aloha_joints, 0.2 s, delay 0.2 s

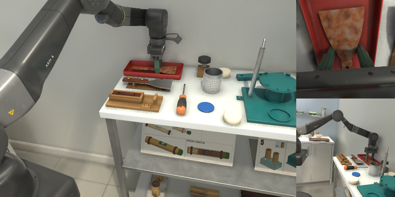R joints 4 72 35 0 74 76, 779 -117 18, 0 0 -100, -99 -17 0, 47. Torso joints 489. Base. Camera -61 -446 492, 74 34 -58, 39 -92 -5
[0.072, 1.250, 0.605, 0.001, 1.286, 1.326, 0.43, 0.489, 0.000, 0.000, 0.000]

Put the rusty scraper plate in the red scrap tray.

[0.072, 1.250, 0.605, 0.001, 1.286, 1.326, 0.56, 0.489, 0.000, 0.000, 0.000]
